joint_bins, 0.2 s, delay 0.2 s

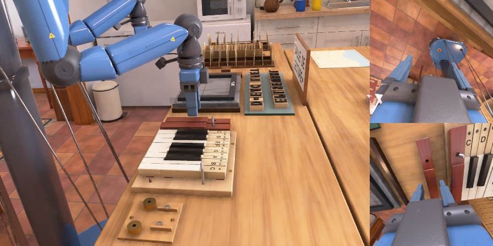R joints -14 -3 106 0 -104 34, 408 -135 944, 0 0 -100, -35 -94 0, 42. L joints 21 -17 131 0 -114 -21, 300 300 1010, 0 0 -100, 0 -100 0, 94. Torso joints 830. Base. Camera 267 -950 1294, 12 89 -43, 98 -17 -9

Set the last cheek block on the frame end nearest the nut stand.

128 127 125 128 131 128 113 128 128 128 128 128 128 255 128 128 128 128
